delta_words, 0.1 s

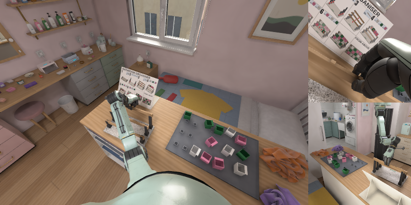R -170 706 615, 4 100 4, 47 -6 88, 3, tips 20 44 148, 31 65 150, 8 67 150, -14 51 67. Base. Camera 904, 0 73 68, 100 0 0

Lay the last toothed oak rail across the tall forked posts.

R down 5 tipaway 0 close 3t502514495i498494498m499493496r500500500
